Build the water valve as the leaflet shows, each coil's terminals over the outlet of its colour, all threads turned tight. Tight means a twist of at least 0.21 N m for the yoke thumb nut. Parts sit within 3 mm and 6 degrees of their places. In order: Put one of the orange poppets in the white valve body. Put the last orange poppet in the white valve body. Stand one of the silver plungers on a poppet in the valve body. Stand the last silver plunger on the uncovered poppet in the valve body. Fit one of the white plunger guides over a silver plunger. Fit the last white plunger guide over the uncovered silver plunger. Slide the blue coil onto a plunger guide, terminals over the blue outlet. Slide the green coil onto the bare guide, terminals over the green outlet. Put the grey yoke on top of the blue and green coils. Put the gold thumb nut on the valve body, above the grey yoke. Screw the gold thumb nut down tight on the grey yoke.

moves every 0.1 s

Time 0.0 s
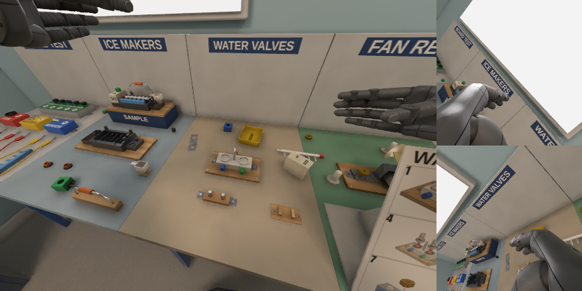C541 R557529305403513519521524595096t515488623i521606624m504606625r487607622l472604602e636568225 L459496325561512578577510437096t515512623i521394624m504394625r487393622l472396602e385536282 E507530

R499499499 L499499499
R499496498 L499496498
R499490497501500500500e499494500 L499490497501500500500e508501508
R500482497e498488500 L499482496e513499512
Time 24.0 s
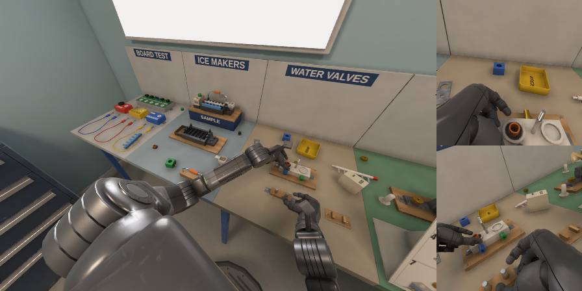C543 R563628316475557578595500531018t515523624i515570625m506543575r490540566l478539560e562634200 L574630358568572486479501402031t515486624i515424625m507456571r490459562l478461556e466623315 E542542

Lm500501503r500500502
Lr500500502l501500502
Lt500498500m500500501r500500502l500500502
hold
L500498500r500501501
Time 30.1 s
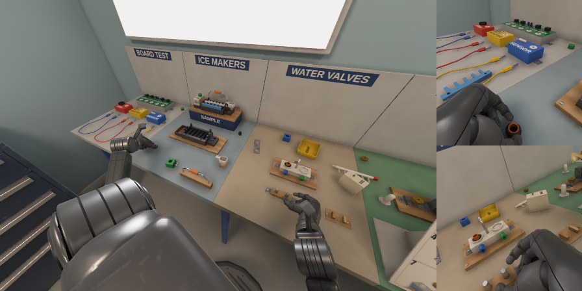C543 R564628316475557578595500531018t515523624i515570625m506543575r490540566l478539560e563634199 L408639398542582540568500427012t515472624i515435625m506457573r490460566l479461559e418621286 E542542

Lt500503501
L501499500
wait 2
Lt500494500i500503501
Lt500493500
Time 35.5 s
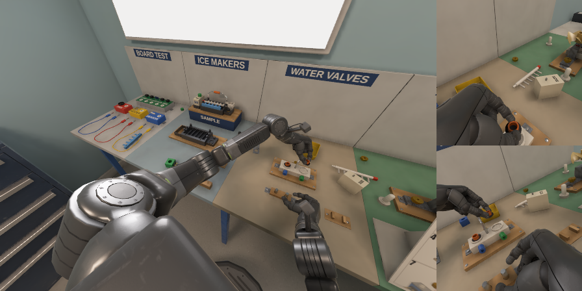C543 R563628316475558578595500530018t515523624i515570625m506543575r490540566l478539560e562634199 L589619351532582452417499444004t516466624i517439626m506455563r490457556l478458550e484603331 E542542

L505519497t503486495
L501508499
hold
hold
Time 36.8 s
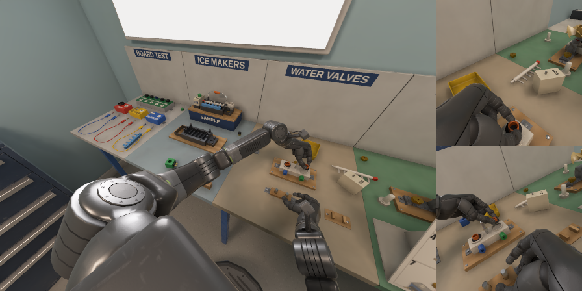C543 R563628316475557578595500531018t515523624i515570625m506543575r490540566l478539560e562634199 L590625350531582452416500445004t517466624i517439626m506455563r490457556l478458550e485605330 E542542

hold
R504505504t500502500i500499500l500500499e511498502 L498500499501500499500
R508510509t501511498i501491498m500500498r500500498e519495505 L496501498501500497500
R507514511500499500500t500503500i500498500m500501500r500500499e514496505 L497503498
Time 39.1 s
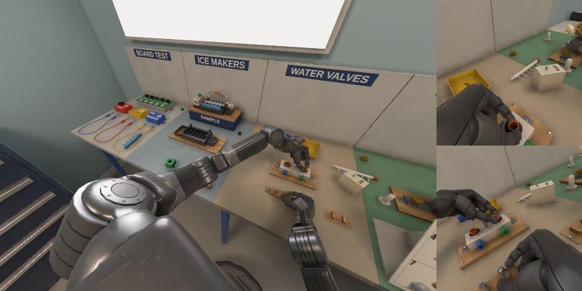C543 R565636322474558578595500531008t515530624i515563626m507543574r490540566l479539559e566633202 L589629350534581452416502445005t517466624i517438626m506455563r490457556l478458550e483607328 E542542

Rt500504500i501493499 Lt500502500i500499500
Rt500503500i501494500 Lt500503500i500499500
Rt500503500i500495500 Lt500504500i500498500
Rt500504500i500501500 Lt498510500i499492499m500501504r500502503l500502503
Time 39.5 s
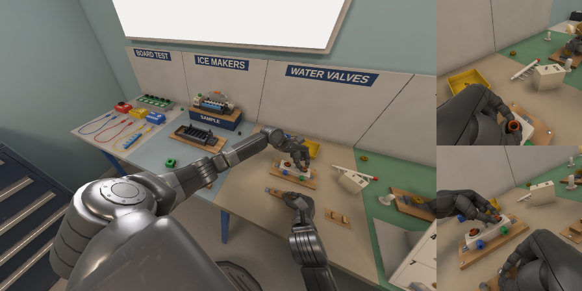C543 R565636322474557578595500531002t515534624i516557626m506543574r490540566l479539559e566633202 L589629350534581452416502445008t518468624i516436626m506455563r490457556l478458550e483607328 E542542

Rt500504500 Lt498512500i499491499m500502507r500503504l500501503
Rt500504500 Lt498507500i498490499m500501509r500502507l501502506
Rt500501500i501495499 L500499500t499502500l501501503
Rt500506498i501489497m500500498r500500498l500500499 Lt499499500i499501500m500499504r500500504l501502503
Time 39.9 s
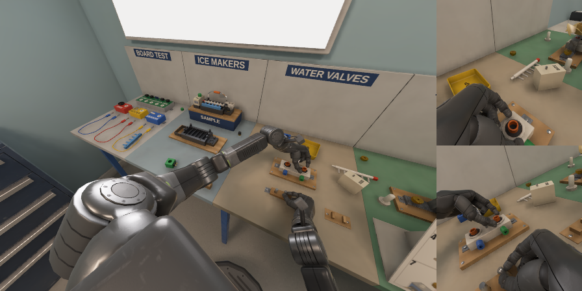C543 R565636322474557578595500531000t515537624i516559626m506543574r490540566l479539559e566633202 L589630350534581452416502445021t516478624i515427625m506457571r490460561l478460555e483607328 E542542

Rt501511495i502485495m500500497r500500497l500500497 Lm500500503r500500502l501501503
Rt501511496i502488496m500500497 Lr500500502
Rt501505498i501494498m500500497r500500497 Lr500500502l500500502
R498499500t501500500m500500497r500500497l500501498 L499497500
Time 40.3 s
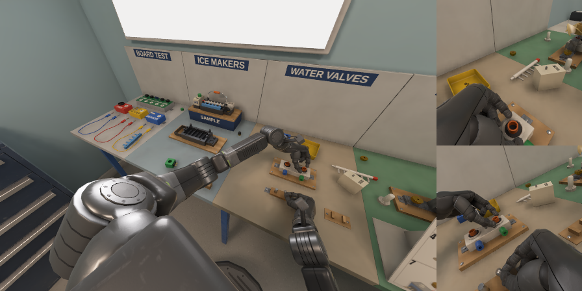C543 R565636322474557578595500531000t515542622i517552624m507543571r490540563l479539557e566633202 L589630350534581452416502445020t515477624i515428625m507457574r490460565l479461559e483607329 E542542

R498497500t500501500i500496499m500500497 L499494501
R498494500t500503499i501495498m500500497r500501498l500501498 L498489502
R498491501t500505499i501493498r500501498l500501498 L497484503
R499489500t501506498i502492497m500501498 L494476502500498499500l500500501
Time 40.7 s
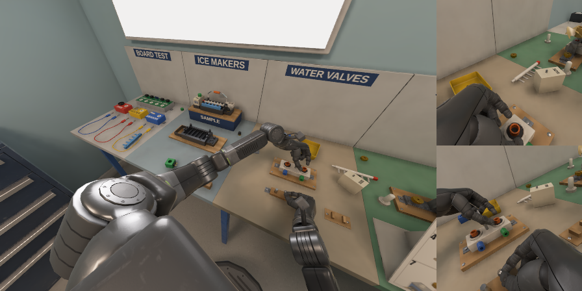C543 R565634322474558578595500531000t515541623i517552624m507544567r490541560l478540554e566633203 L589626351534581452416502445020t515477624i515428625m507457574r490460566l479461559e483606329 E542542

R500488499t501507498i501491497m500501498r500501498l500501498 L490466498499494499500
R505488504t500500501i500500501m500500508r500499507l501498506 L486455495498490498500
R514487513i500499501 L484445493497488498500
R524486523t500501501e519489524 L481441492497486498500
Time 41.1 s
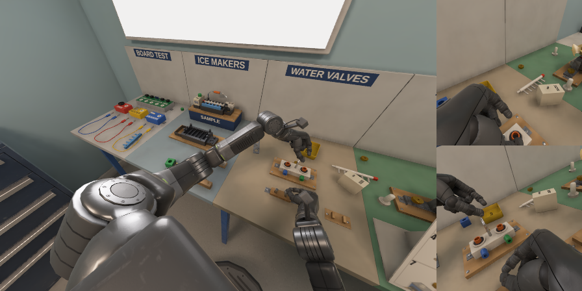C543 R568629324474557578595500531000t515540624i517552626m507543572r491540564l479539558e568632206 L584608350541579455424503435020t515477624i515428625m507457574r490460566l478461560e478605332 E542542

R532483531t500503501i500498500l500500502e534481531 L477440491497484497500
R532483530t500503499i500496498e533479530 L473452490497486497500
R519490517500501500500t501509497i501490497m500500498r500501498l500501498e517488517 L481475492497492499500
Rt501505498i501495498m500500497r500500497l500500497
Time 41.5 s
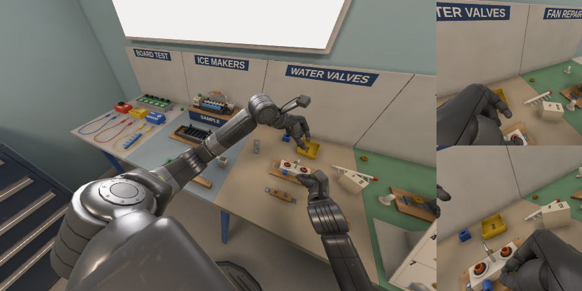C543 R579624335474558578595500531000t514539625i517550625m507544574r490540566l479539559e578625217 L575590347552576461438503422020t515477624i515428625m507457574r490460566l478461560e473603335 E542542

Rt501505499i500499500m500500497l500500498
Rt501507499i501496499m500500497r500500498l500500498
Rt501506498m500500497r500501498
R501493502500499500500t501504499i501496499m500500498l500501499 L496504495500496499500
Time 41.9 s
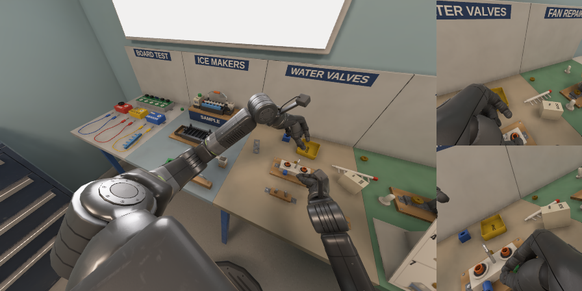C543 R579624335475558578595500531000t515541625i517551626m507544570r490540563l479539556e578625217 L575590347552576461438502422020t515477624i515428625m507457574r490460566l478461560e473603335 E542542

R503479508498497499500t500496499i499505500m500500501r500500501l500500501 L488515486499487497500
R507465517497495498500t500486500i498516501m500500504l500500502 L480526477499478495500
R511457528496492498500t500483500i498522501m500500505l501499503 L475532471498472493500
R515461540495491498500r500500502l500500502e522461545 L473535468498470492500
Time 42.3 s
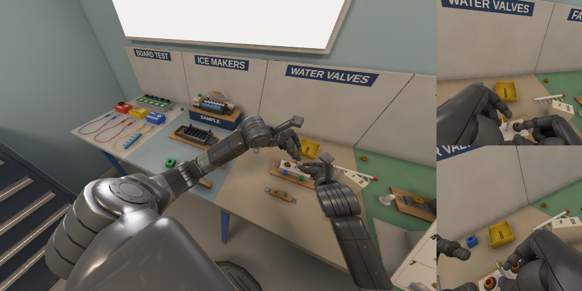C543 R580615341472560575593500536003t515533624i516559627m507544572r491540563l478539557e584618227 L569597341563573473457504410020t515477624i515428625m507457574r490460566l478461560e464615325 E542542

R518476550494491497500i499508499l500500502e516458547 L474536467498469492500
R518497552495491497500r500500502l500500501e507463541 L475535468498469492500
R516520545495492498500i500499499 L476534470498468492500
R513534533496493498500 L479532473498470492500
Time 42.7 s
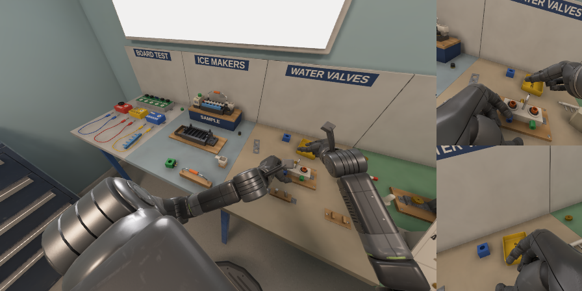C543 R588611363464568564587500549020t515523625i515571626m507544574r491540566l479539560e588603244 L558613328578562506506503400020t515477624i515429625m507457574r490460566l478461560e457631298 E542542

R508538520497494498500 L483530476498476494500e491515445
R505535511498496498500 L487528481499483496500e488507467
R502529505 L492525488e486502485
R501521502e499500500 L495519493e488500494
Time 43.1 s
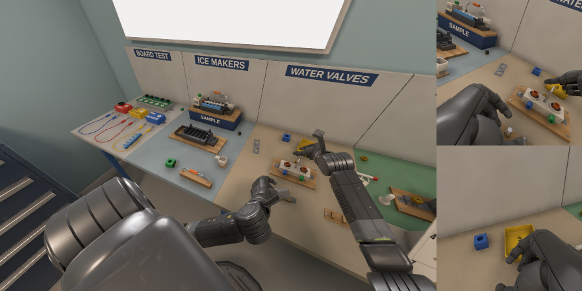C543 R590625369461571559584500555020t515522625i515571626m507544574r491540566l479539560e585601249 L552625322578557525531500405020t515477624i515429625m507457574r490460566l478461560e453635283 E542542

L498510497
hold
R500500499
Rt501501500
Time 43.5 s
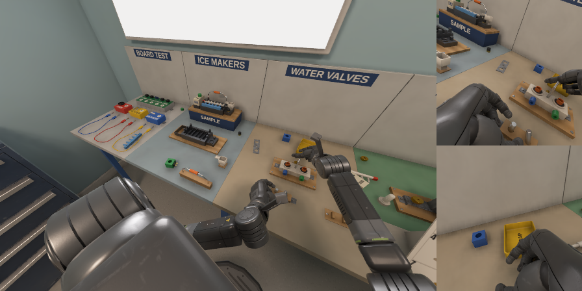C543 R590627370462571559584500554020t515522625i515571626m507544574r491540566l479539560e585600249 L552628321578557525531500405020t515477624i515429625m507457574r490460566l478461560e451635282 E542542

hold
R500499499
Lt500498500i501502500
L500501503t500499500i501501500
L500505506t500494499i501506499m500499499r500500499l501499499
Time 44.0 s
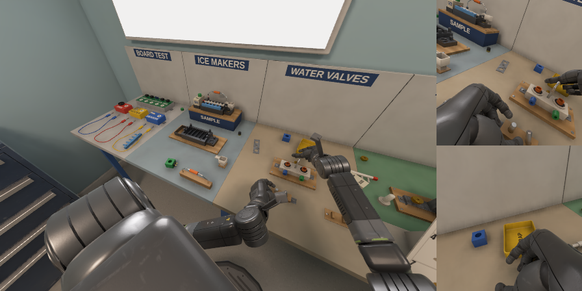C543 R590628370462571559584500554019t515523625i515571626m507544574r491540566l479539560e585601249 L552628322578557525531500405018t515476624i516430625m506457574r490460566l478461560e451634283 E542542

L501507508t500497500i500503500m500499500r500500501l501500500
L501507509t500497500r500500499
L503509509t499501501i499499501r500500501
L505513508t500498500i500502500
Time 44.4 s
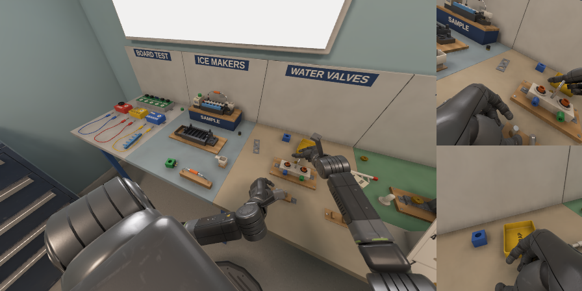C543 R590628370462571559584500554019t515523625i515571626m507544574r491540566l479539560e585601249 L552632325578557525531500405014t515473624i515432625m507456574r490460566l479461560e450634284 E542542

L507513505t501492498i501508498m500500498r500500498l500499498
L506511503t500500499i500501500m499500500r500500499l500499500
L504506501t500502500m500500501r500500501
Lr500500501l500500501
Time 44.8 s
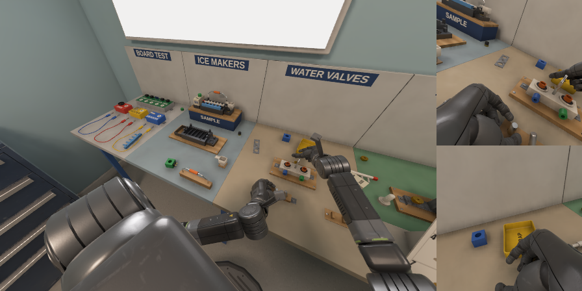C543 R590628370462571559584500554019t515523625i515571626m507544574r491540566l479539560e585601249 L555636327578557525531500405012t515472624i516434625m506456574r490460566l479460560e451634284 E542542

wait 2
Rt500498500i500502500 Lt500499501i500503500
Rt500495500i500505500 Lt500496500i500505500
Lt500495500i500506500
Lt500495500i500506500
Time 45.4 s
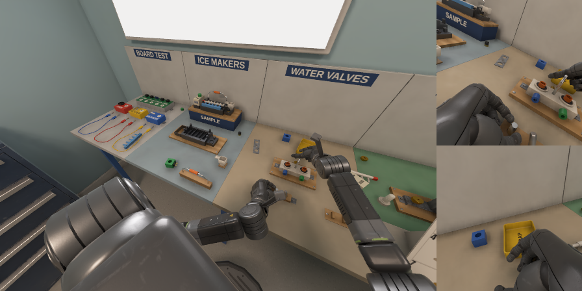C543 R590628370462571559584500554025t515519625i515575626m507544574r491540566l479539560e585601249 L555636327578557525531500405007t515469624i515438626m507456575r490460566l479461560e451634284 E542542

Lt500496500i501506500
Lt500496500i501506500
Lt500496500i501506500
Lt500498499i500503499
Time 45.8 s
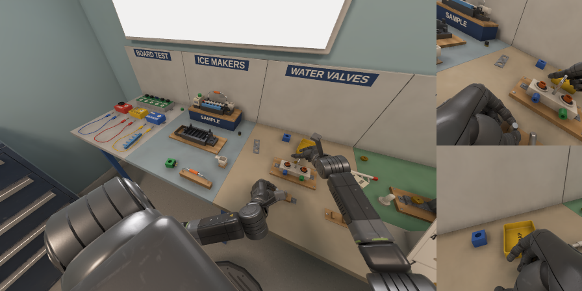C543 R590628370462571559584500554026t515518625i515576626m507544574r491540566l479539560e585601249 L555636327578557525531500405002t515467625i516442626m507456575r490460566l479461560e451634284 E542542

Lt500493498i501508497m500500498r500500499l500500499
Lt501487495i502513494m500500497r500500497l500500497
R500497499 Lt501485495i502514494l501500497
R500486496501503500500 L500497499t501484495m500500497r500500497
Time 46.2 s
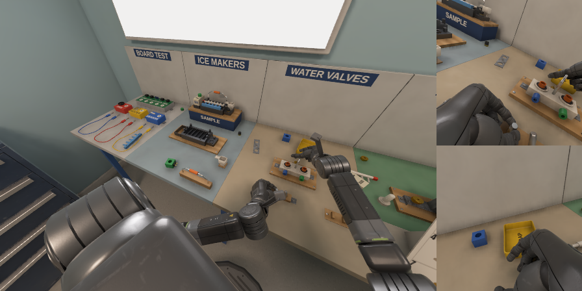C543 R590628370462571559584500554026t515518625i515576626m507544574r491540566l479539560e585601248 L555636327578557525531500405001t515466624i516444625m507456572r490460564l479461557e451634284 E542542

R501473493502508500500 L500494499t501485495m500500497r500500497l501499498e501499504
R501459490503512501500 L500491499m500500497l500500498
R502448489503515501500 L500490499m500500497r500500497l500500498
R501443488503517501500e502493505 L499489499m500500497r500500497l500500498
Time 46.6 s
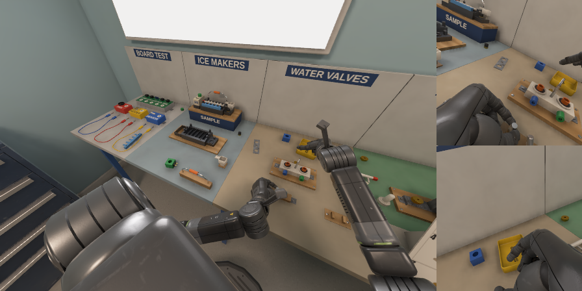C543 R591609366473568568593499538026t515518625i515576626m507544574r491540566l479539560e585601248 L555633327578557525531500405000t515465624i516444625m507456568r490460560l479460555e451634285 E542542

R501441487504517501500e508483508 L500488500
R501441487504517500500e509478510 L507488509500502500500t502486495m500500497r500499497l500499498
R501440487504517500500e510471513 L514487521501505500500
R501442488504517501500e510465515 L520486532501508500500
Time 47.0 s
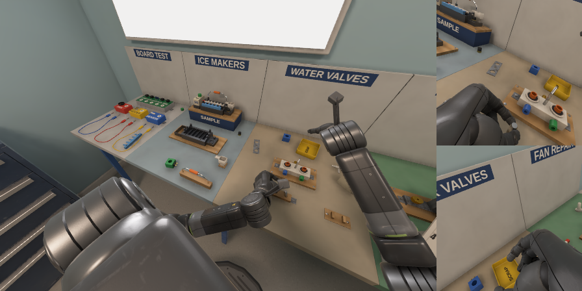C543 R593585361491563577599498514026t515518625i515576626m507544574r491540566l479539560e589593252 L558629333579557522526500403000t515465624i516444625m507456565r490459557l479459552e455633290 E542542

R501442489504517501500e513456515 L524483538500510500500m500499497r499499499l500499498
R501445489503516501500e510453515 L525482539500510500500
R501449489502515501500e508452513 L522484536500510501500
R500455490502513501500e506454509 L519487531500509500500r500498499
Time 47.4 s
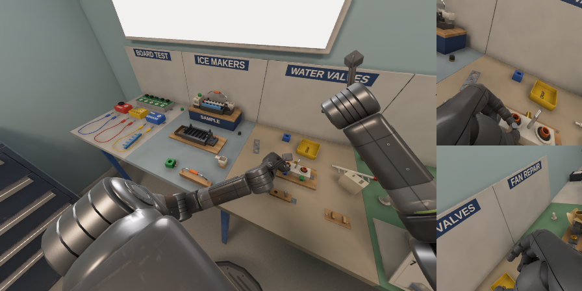C543 R594563357508560580600500491026t515518625i515576626m507544574r491540566l479539560e593574257 L568622348581558510512500401001t515465624i516444625m507455563r490458556l478458551e460628306 E542542

R500462491502511500500e504457507 L516490526500508500500
R500469493502508500500e503465503 L512496519500505500500
R501476494502506500500e502471502 L509501514
R501486496e501483501 L506503506500501500500
